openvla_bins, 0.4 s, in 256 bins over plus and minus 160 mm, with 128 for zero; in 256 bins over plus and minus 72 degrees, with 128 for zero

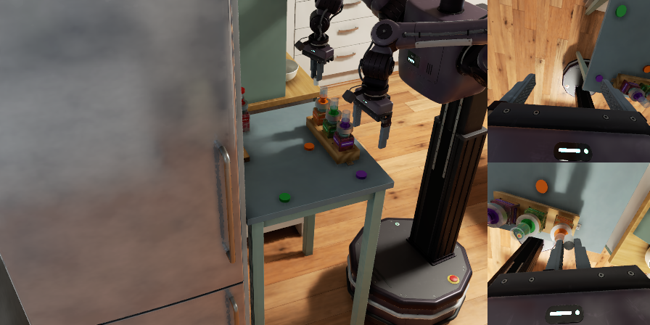R 263 -313 1984, 3 79 61, -65 -45 62, 17. L 347 -82 1521, 3 80 60, -42 -54 73, 110. Base. Camera 2058, -3 -80 -60

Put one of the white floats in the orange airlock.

146 128 125 128 125 126 31 128 128 128 128 128 128 255 128 128 128
